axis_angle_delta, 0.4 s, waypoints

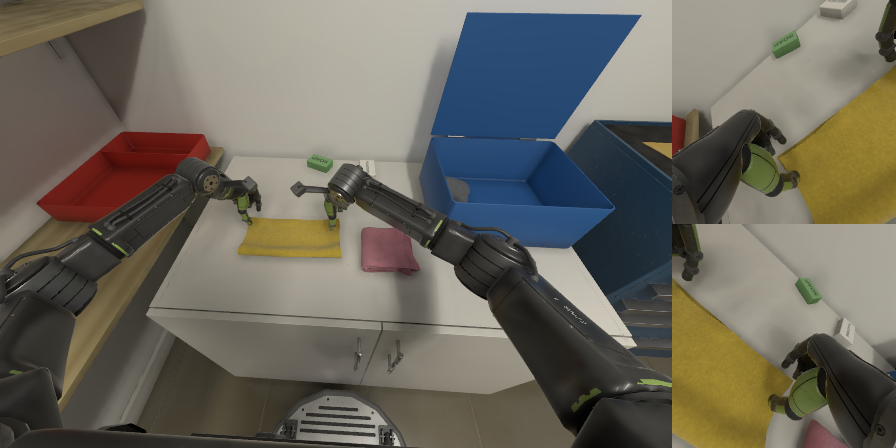R 587 45 46, -9 7 -99, 98 16 -8, 27, tips 15 18 124, 15 76 125, 7 43 74, -10 41 66, -21 39 60. L 594 268 47, -9 -8 -99, -99 15 8, 27, tips 15 -18 124, 15 -76 125, 6 -44 74, -10 -40 66, -22 -39 59. Base. Head 3 49. Camera 102 6 581, 66 3 -75, 5 -100 0

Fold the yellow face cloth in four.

right position: 0.0 -0.1 0.8; rotation: 0.00 -1.00 -0.01 0.9; gripper: 3.2; thumb: 0.0 -0.5 0.0; index: 0.0 0.4 0.0; middle: 0.0 0.0 0.0; ring: 0.0 0.0 0.0; little: 0.1 0.0 0.0
left position: -0.1 0.0 0.5; rotation: 0.75 -0.66 0.00 0.6; gripper: 3.2; thumb: 0.0 0.4 0.0; index: 0.0 -0.4 0.0; middle: 0.0 0.0 0.0; ring: 0.0 0.0 0.0; little: 0.0 -0.1 -0.1
base: 0.0 0.0 0.0
head: -0.1 0.0
